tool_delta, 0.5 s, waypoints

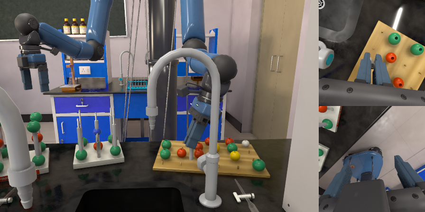R -463 133 846, 0 100 0, -86 0 50, 94. L 87 257 607, -37 93 -6, -17 0 99, 11. Base. Camera 1135, 0 24 97, 100 1 0

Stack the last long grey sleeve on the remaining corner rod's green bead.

R500500500 L641559450500500500497 B500500500
